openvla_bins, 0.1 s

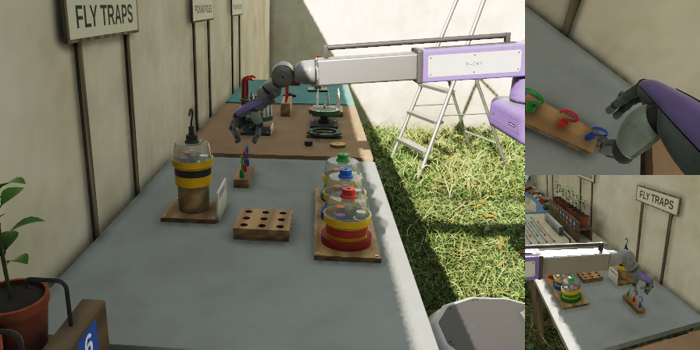R -52 -112 1690, 0 95 30, -98 -7 20, 37, tips 15 21 122, 23 73 123, 7 73 123, -9 31 79, -18 32 70. Base. Camera 521, 0 -95 -30

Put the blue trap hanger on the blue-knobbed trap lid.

129 128 128 128 128 128 101 128 129 128 128 127 128 128 127 128 128 128 128 128 128 128 128 128 128
